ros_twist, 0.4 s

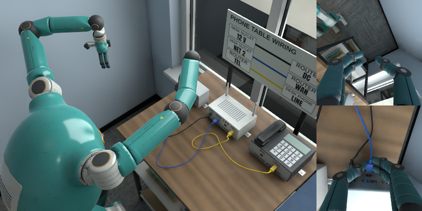R 624 -18 51, -13 6 -99, -20 98 8, 7, tips 0 -12 145, 12 12 147, -12 12 147. L 438 365 134, 0 -1 -100, 56 83 -1, 28, tips 0 23 146, 12 -22 147, -12 -22 146. Base. Camera -48 -783 1175, 37 54 -76, 78 -62 -7

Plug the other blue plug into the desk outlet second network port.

right_twist: {linear: {x: -0.003, y: 0.004, z: -0.005}, angular: {x: 0.00, y: 0.00, z: 0.00}}
right_gripper: {position: 0.000}
right_thumb: {thumb_x: 0.000, thumb_y: 0.000, thumb_z: 0.000}
right_index: {index_x: 0.000, index_y: 0.000, index_z: 0.000}
right_middle: {middle_x: 0.000, middle_y: 0.000, middle_z: 0.000}
left_twist: {linear: {x: 0.000, y: 0.000, z: 0.000}, angular: {x: 0.00, y: 0.00, z: 0.00}}
left_gripper: {position: 0.027}
left_thumb: {thumb_x: 0.000, thumb_y: 0.000, thumb_z: 0.000}
left_index: {index_x: 0.000, index_y: 0.000, index_z: 0.000}
left_middle: {middle_x: 0.000, middle_y: 0.000, middle_z: 0.000}
cmd_vel: {linear: {x: 0.000, y: 0.000}, angular: {z: 0.000}}
